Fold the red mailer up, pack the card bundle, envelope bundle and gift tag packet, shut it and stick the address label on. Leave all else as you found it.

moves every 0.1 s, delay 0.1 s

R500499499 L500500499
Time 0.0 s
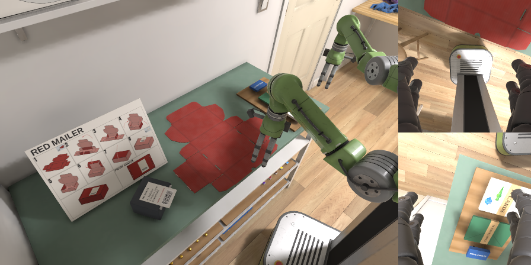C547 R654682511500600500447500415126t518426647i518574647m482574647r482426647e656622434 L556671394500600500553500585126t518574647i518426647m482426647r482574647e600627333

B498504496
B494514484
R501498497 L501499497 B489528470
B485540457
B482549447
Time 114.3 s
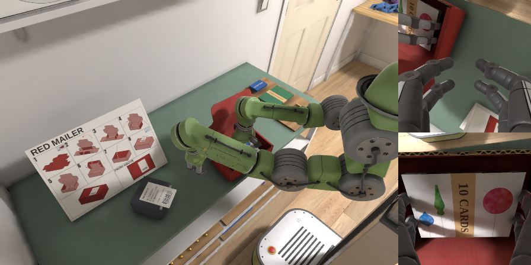C547 R542716423501600500418501443126t518420643i518579643m482579644r482419643e618652415 L501692394520593530450536421030t518522647i518477647m482478646r482523647e561651355

R501513500
R501510500
hold
R501501500
hold
R502500500
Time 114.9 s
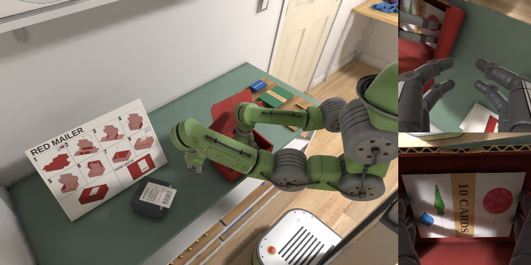C547 R542721423500600500418500443126t518420643i518579643m482579644r482419643e618654415 L501692393520593530450536421030t518522647i518477647m482478646r482523647e561651355

Rt500507503i500483506m500484506r500523508
Rt500502501i500495502m500495502r500507503
Rt500499500i500501500m500501500r500499500
Rt500499499i500501499m500501499r500499499
Rt500498499i500501499m500501499r500499499
Rt500498498i500502498m500502498r500498498
Rt500495496i500506496m500506495r500494495
Rt500495496i500507495m500507495r500494495
Ri500505497r500496497
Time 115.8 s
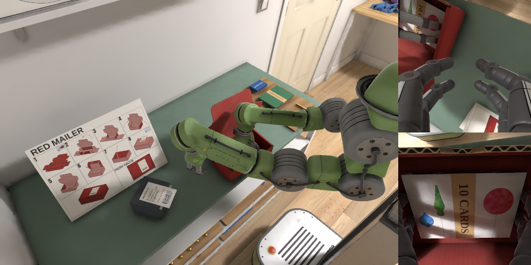C547 R542722423500600500418500443126t518415640i518583641m482583641r482415640e618655415 L501692394520593530450536421030t518522647i518477647m482478646r482523647e561651355

hold
hold
hold
R501497500
R502487501
R503475501
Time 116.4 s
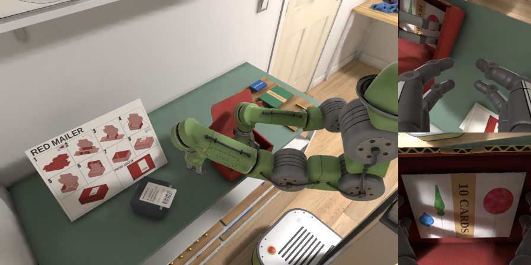C547 R542721423500600500418500443126t518412637i518589637m482589637r482411637e618654415 L501692394520593530450536421030t518522647i518477647m482478646r482523647e561651355

R504463502
R505458502
R504463502
R503474501
R502485501
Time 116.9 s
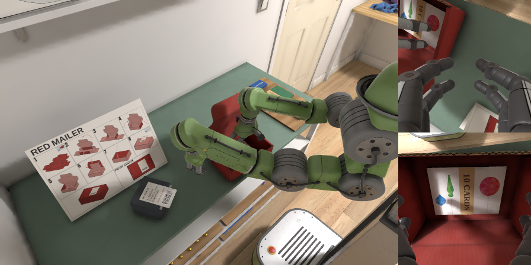C547 R543704424499600500418500443126t518412637i518589637m482589637r482411637e620648415 L501692393520593530450536421030t518522647i518477647m482478646r482523647e561651355

hold
hold
hold
hold
hold
R503499500
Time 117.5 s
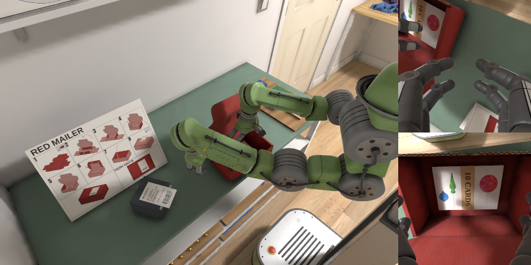C547 R543700424500600500418500443126t518412637i518589637m482589637r482411637e620646415 L501692394520593530450536421030t518522647i518477647m482478646r482523647e561651355

R504499500
hold
hold
R503499501t500499499i500501499r500499499
R512499508t500493495i500507496m500507496r500493496
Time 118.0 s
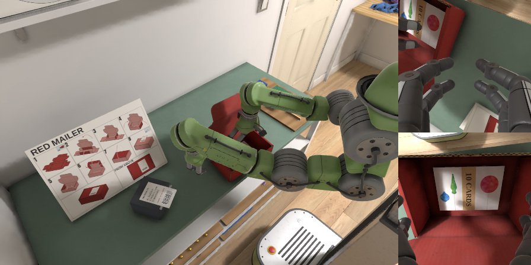C547 R544700424500600500418500443126t518412637i518589637m482589637r482411637e620646415 L501692394520593530450536421030t518522647i518477647m482478646r482523647e561651355

R522499516t500488490i500514491m500513491r500487491
R533499522t500489491m500512492r500488492
R540498527t500494495
R542499529
R542499530
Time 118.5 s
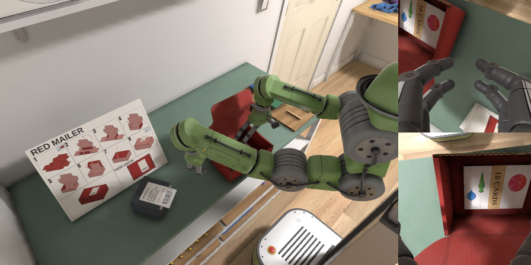C547 R559699435499600500418499443126t518399627i518602629m482601630r482399630e632649417 L501692394520593530450536421030t518522647i518477647m482478646r482523647e561651355

R541499530
R541499530
R542499529
R542499530
R540500533
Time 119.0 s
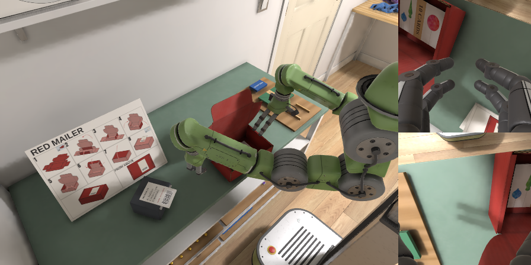C547 R582699451499600499418499443126t518399627i518602629m482601629r482399629e649651418 L501692394520593530450536421030t518522647i518477647m482478646r482523647e561651355

R535501536
R528503541501499499500
R521505545501498499500
R513506548
R508507549501498500500
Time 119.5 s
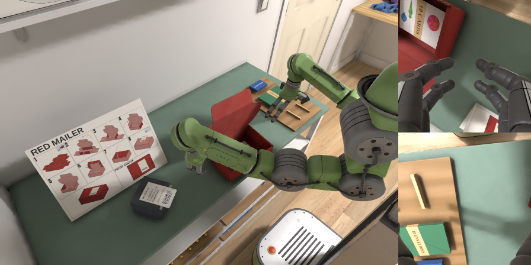C547 R597700472500600499419499441126t518399627i518602629m482601629r482399629e654653421 L501692394520593530450536421030t518522647i518477647m482478646r482523647e561651355

R506507550501497500500
R506507550501497500500
R506507550501498500500
R506507550501498500500
R506507550502497500500
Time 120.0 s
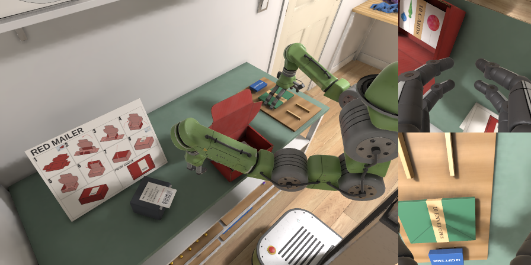C547 R601705499500600498422499438126t518399627i518602629m482601629r482399629e647654437 L501692394520593530450536421030t518522647i518477647m482478646r482523647e561651355

R505509546
R504514532502499501500
R502517516
R501511505
R500503500501500500500
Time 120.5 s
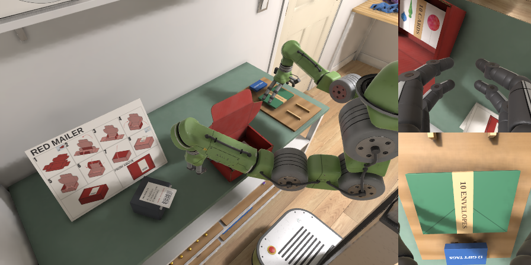C547 R603712517500600499423499436126t518399627i518602629m482601629r482399629e643653451 L501692394520593530450536421030t518522647i518477647m482478646r482523647e561651355

hold
hold
hold
hold
hold
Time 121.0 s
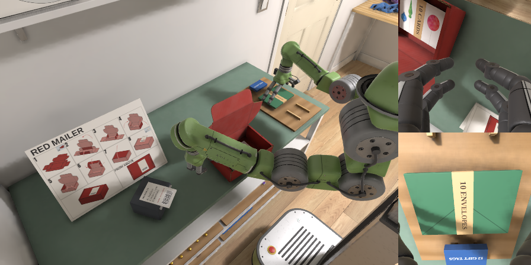C547 R603712517500600500424500436126t518399627i518602629m482601629r482399629e643654451 L501692394520593530450536421030t518522647i518477647m482478646r482523647e561651355

hold
R500499499
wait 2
R501500500
R501503501t500506505i500493504m500493504r500507504e499495501
R501508502t500511509i500487508m500488508r500512508
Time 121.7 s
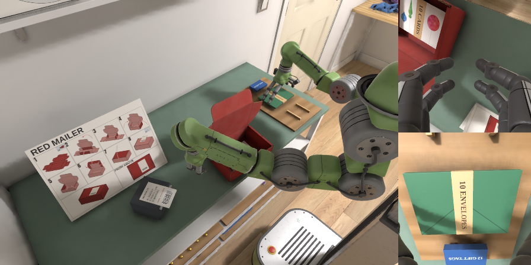C547 R603713517500600500424500436126t518399627i518602629m482601630r482399630e642654451 L501692394520593530450536421030t518522647i518477647m482478646r482523647e561651355

R500512503t500511509i500487508m500487508r500513508
R501514503t500512509i500488508m500488508r500512508
R500509502t500503502i500497501m500499500r500501500
R501504500t500504502i500494503m500495502r500505502
Rt500507503i500487506m500487506r500512505
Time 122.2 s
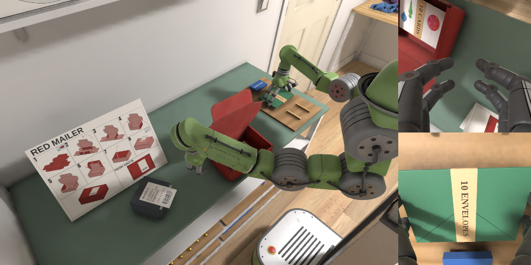C547 R602718518500600500424500436126t518412638i518589637m482589637r482411637e642654452 L501692394520593530450536421030t518522647i518477647m482478646r482523647e561650355

Rt500511505i500483508m500483508r500516507
hold
Rt500509504
Rm500484507
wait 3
R501490499
R501479496
R500475483501501500500
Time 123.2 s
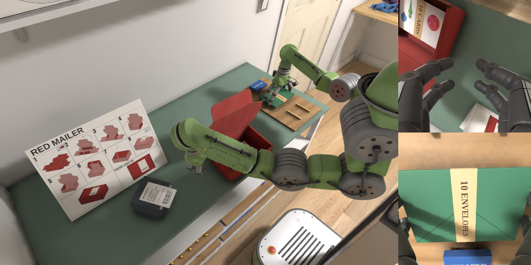C547 R602715518500600500423500436126t518414638i518588638m482588638r482413638e642653452 L501692394520593530450536421030t518522647i518477647m482478646r482523647e561650355

R500477467500502500500
R500483455
R498488449499502500500
R498491448499503500500
R499491448
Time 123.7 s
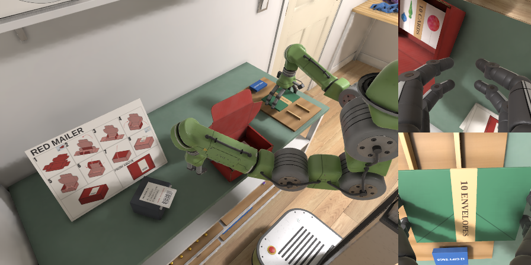C547 R601706498499600501421500438126t518414638i518587638m482587638r482413638e647653438 L501692393520593530450536421030t518522647i518477647m482478646r482523647e561650355

R499492448499502499500e515500470
R499492448499502499500e515499472
R498491448498502500500e516498475
R495492448498502500500e514500479
R486494450499502500500e507502486
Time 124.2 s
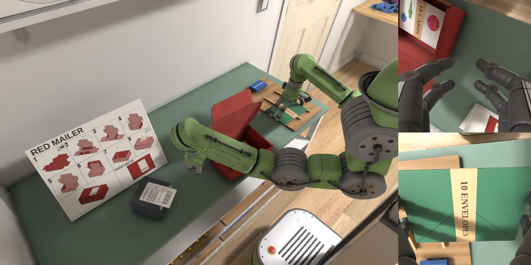C547 R600701470500600501419500441126t518414638i518587638m482587638r482413638e656653420 L501692393520593530450536421030t518522647i518477647m482478646r482523647e561650355

R477495454e498501493
R468497461498501500500e487498500
R461499467t500508504m500484507r500516507e478496504
R457500470e472495504
R456499470e470493503
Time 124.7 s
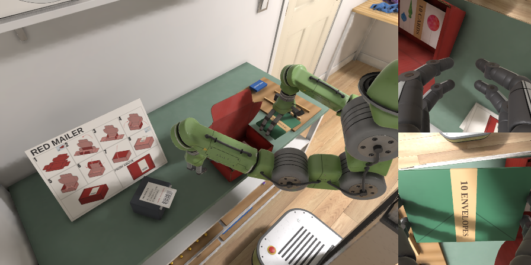C547 R583700448500600501418501443126t518413638i518587638m482587638r482413638e653653416 L501692394520593530450536421030t518522647i518477647m482478646r482523647e561650355

R457499470
R457499470
R457499471
R456499471
R456500471
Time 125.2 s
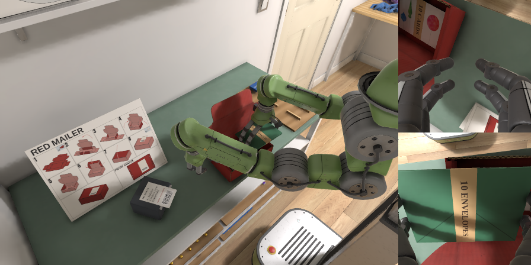C547 R559700433501600500418501443126t518413638i518587638m482587638r482413638e635649417 L501692393520593530450536421030t518522647i518477647m482478646r482523647e561650355

R459502473
R471512480
R485524489
R495531496
R500532499
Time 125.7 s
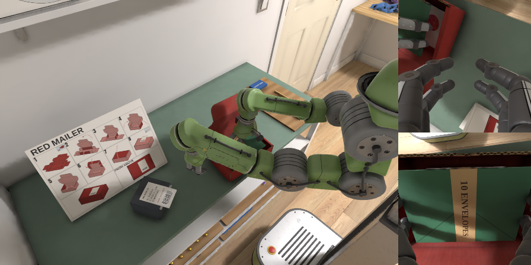C547 R542708423501600500418501443126t518413638i518587638m482587638r482413638e619647415 L501692393520593530450536421030t518522647i518477647m482478646r482523647e561650355

R501526500
R501519500
R501514499
R502512499
R501506500
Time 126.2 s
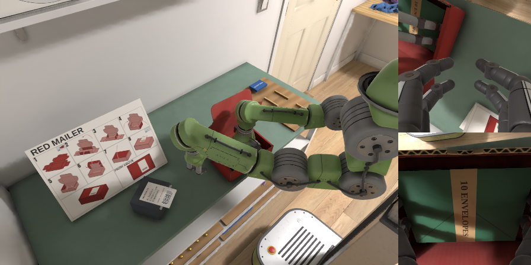C547 R542720423500600500418500443126t518413638i518587638m482587638r482413638e619652415 L501692394520593530450536421030t518522647i518477647m482478646r482523647e561650355

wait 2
Rt500506503i500489505m500487506r500512506
Rt500502501i500496502m500496502r500504502
Rt500499500i500501500m500501500r500499500
R502500500t500499499i500501499m500501499r500499499
Rt500498499i500502499m500502499r500498499
Rt500498497i500502498m500502498r500498498
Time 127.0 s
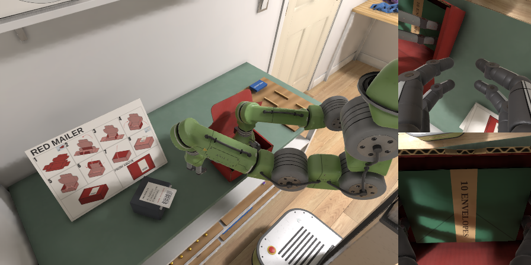C547 R542721423500600500418500443126t518412637i518590636m482590636r482411637e619653415 L501692394520593530450536421030t518522647i518477647m482478646r482523647e561650355

Rt500497497i500503498m500503498r500497498
Rr500498499
Rt500497499i500502499m500502499r500498499
Rt500498499i500502499m500502499r500498499
R501497500r500498499
R502487500t500499499
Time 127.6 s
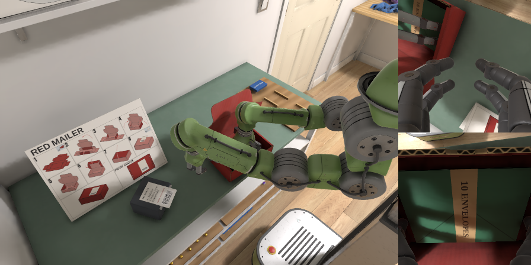C547 R542721423500600500418500443126t518407634i518593634m482593634r482407634e619653415 L501692394520593530450536421030t518522647i518477647m482478646r482523647e561650355

R503476501
R504465502
R504459502
R504465502e499489501
R503475502
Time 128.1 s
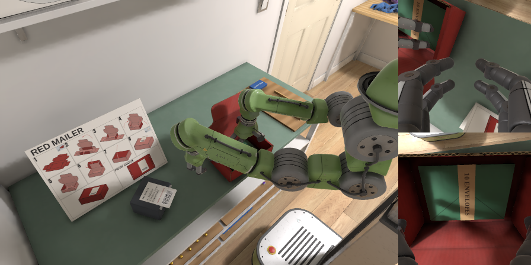C547 R543705424499600500418499443126t518406633i518594634m482594634r482406634e621648415 L501692394520593530450536421030t518522647i518477647m482478646r482523647e561650355

R502486501
hold
R502499500
hold
R503499501t500502502i500497501m500497501r500502501
R512499508t500508507i500492506m500492506r500508506
